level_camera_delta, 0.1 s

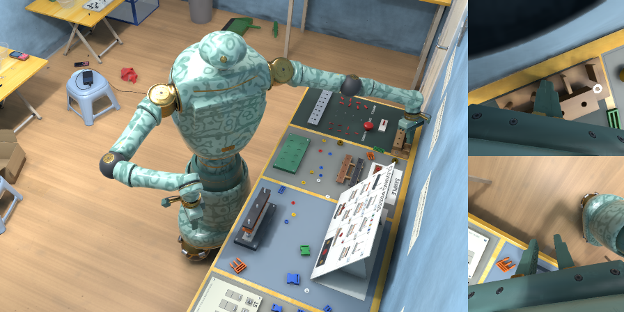R -136 1360 952, 0 100 0, -38 0 92, 27. L 800 1459 1470, 14 97 -22, -85 0 -52, 0. Base. Camera 1479, 1 73 68, 100 -1 0

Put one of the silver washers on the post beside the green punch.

R500500500 L498502499502495501500 B500500500
